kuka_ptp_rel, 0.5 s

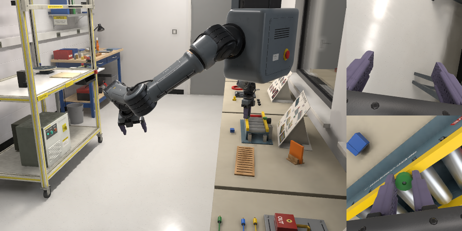R joints 42 31 56 16 40 -58 82, 401 -690 943, 0 0 -100, 6 -100 0, 27. L joints 37 44 -46 83 -65 -10 -126, 530 214 1071, 19 -50 -85, -80 -58 16, 94. Torso joints 687. Base. Camera -636 1269 1657, 62 -72 -31, -76 -65 0

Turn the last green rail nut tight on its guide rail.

R: PTP_REL {A1 0.26, A2 0.25, A3 0.13, A4 -0.57, A5 -0.07, A6 0.44, A7 24.21}
R: GRIP(41.6)
L: PTP_REL {A1 0.06, A2 -0.05, A3 -0.01, A4 -0.07, A5 -0.01, A6 0.00, A7 -0.02}
